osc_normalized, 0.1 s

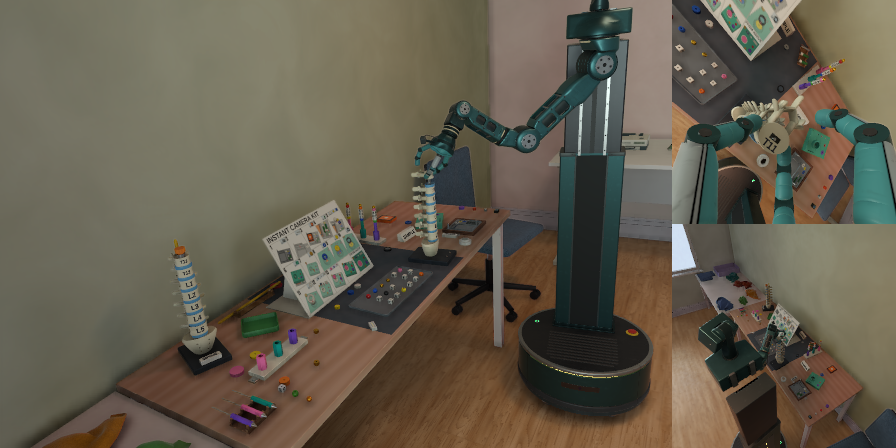R 352 -544 355, -8 -56 -83, -96 -17 21, 56, tips 0 -38 152, 43 25 152, -19 11 154. Base. Camera 2145 -4 841, -83 -44 -33, -43 90 -12

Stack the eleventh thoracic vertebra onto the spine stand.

[0.001, 0.003, -0.009, 0.000, 0.000, 0.000, 0.44, 0.000, 0.000, 0.000, 0.000, 0.000, 0.000, 0.000, 0.000, 0.000, 0.000, 0.000, 0.000]
